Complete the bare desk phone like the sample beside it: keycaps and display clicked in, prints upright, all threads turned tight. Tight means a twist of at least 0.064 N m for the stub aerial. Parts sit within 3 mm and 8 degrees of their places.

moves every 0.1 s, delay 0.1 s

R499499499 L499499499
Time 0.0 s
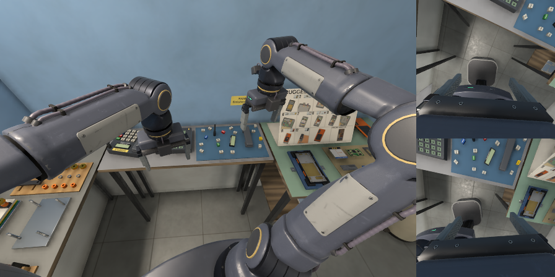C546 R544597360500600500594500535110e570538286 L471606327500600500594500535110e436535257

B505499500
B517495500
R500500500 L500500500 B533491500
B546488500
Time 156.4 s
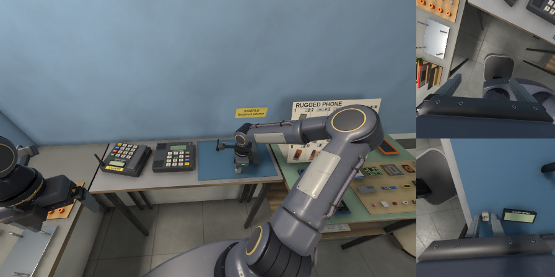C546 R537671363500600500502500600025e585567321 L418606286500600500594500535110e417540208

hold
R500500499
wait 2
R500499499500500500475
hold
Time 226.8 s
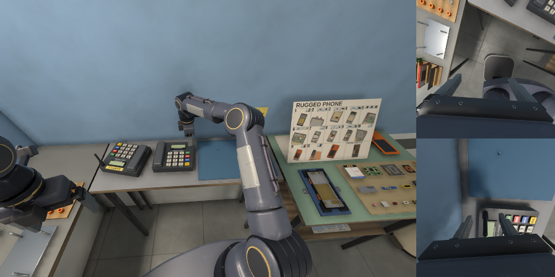C546 R477653400500600500521500402060e528576342 L418605286500600500594500535110e417540208

R501436498e496482489
R504439493e499481488
R507448485e506478487
R514466472e521471482
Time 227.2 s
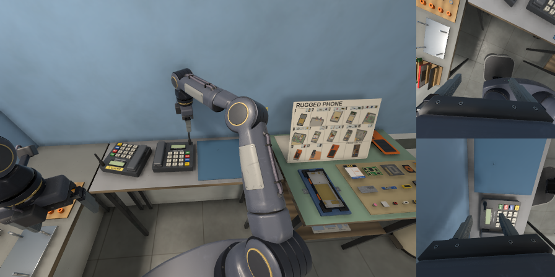C546 R478628398500600500521500402060e529567337 L418605286500600500594500535110e417540208

R519484461e532467477
R522495458e534469476
R519498461e529475477
R513500473e519485484
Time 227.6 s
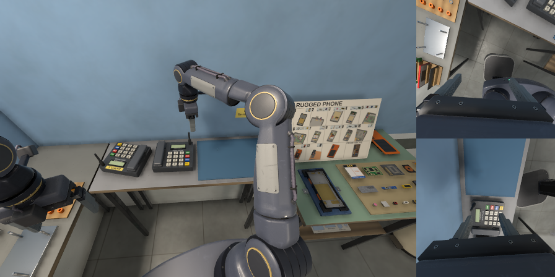C546 R485622383500600500521500402060e542554327 L418605286500600500594500535110e417540208

R508500484
hold
hold
hold
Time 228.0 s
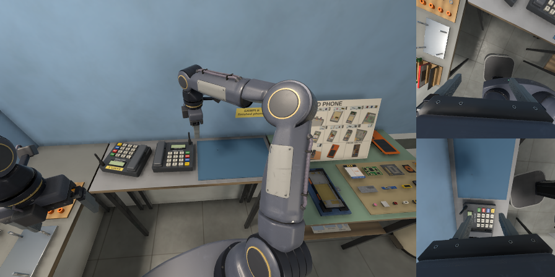C546 R488622378500600500521500402060e544552324 L418605286500600500594500535110e417540208

hold
hold
hold
hold
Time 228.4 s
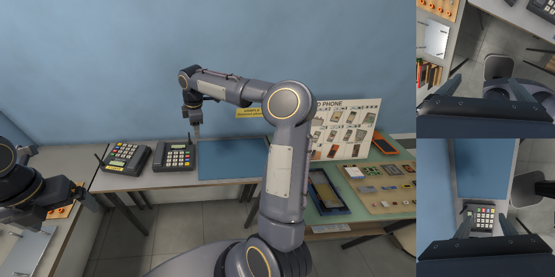C546 R488622378500600499521499402060e544552324 L418605286500600500594500535110e417540208

hold
hold
hold
hold
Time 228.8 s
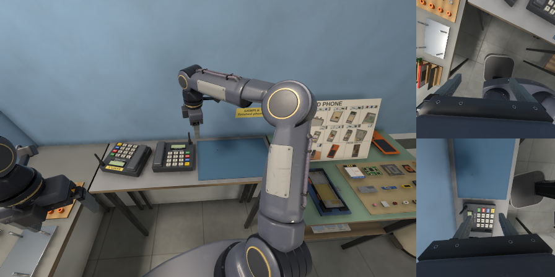C546 R488622378500600499521499402060e544552324 L418605286500600500594500535110e417540208

done
